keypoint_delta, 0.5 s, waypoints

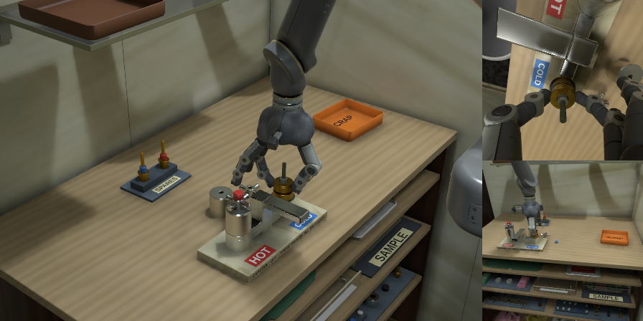R 93 762 1214, -1 100 0, -92 -1 40, 34, tips 0 -30 175, 30 95 176, 0 28 178, -30 95 176. Camera 860, 0 51 86, 100 0 0

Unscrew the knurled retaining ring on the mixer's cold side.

R498500499514499513492500487t500496500i500499500m500504500r500499500
